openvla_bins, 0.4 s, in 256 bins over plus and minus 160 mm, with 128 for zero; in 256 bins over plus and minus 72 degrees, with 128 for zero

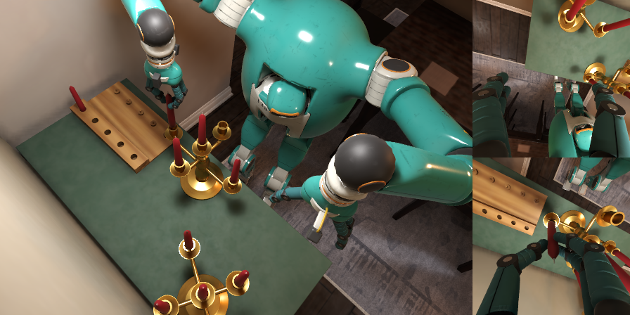R -182 -153 841, -9 46 88, 96 27 -4, 6, tips 0 -12 145, 12 12 146, -12 10 147. L 139 116 605, -10 47 88, -85 -50 17, 126, tips 0 75 145, 12 -74 147, -12 -74 147. Base. Camera 1014, 10 -47 -88

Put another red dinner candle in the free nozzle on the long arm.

127 132 135 128 128 128 0 128 128 128 128 128 128 128 127 127 128 128 128 128 128 128 255 128 128 128 128 128 128 128 128 128 128 128 128
